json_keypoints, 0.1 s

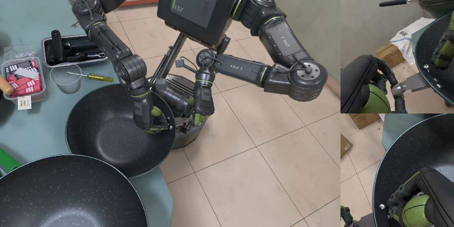R 489 135 102, -45 53 -71, 88 15 -45, 0, tips 16 42 123, 24 50 126, 6 49 125, -10 41 61, -22 40 55. L 421 198 85, 37 -6 -93, -74 -62 -26, 12, tips 17 -27 107, 18 -64 108, 6 -45 64, -10 -43 56, -22 -42 51. Camera 849 244 750, -53 -15 -83, -48 86 16
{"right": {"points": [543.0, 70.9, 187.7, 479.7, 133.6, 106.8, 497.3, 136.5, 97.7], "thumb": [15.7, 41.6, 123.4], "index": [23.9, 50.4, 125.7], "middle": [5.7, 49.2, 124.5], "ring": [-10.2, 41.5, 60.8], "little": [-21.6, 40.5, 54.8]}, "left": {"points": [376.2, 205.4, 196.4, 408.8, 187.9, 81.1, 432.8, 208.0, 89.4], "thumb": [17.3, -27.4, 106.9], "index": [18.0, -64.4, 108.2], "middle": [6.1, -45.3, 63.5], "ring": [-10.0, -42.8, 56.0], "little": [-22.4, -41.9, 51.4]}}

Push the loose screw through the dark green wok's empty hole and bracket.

{"right": {"points": [544.7, 81.0, 198.2, 481.6, 133.6, 110.2, 499.4, 137.6, 102.1], "thumb": [16.2, 43.9, 122.7], "index": [23.5, 47.7, 124.2], "middle": [5.7, 48.4, 124.1], "ring": [-10.3, 41.6, 60.9], "little": [-21.1, 40.5, 54.4]}, "left": {"points": [373.7, 207.5, 195.4, 413.1, 191.1, 82.8, 427.9, 203.6, 87.9], "thumb": [16.7, -29.6, 105.8], "index": [19.0, -58.3, 105.1], "middle": [6.1, -45.2, 63.6], "ring": [-10.4, -43.2, 56.3], "little": [-22.0, -41.9, 51.6]}}
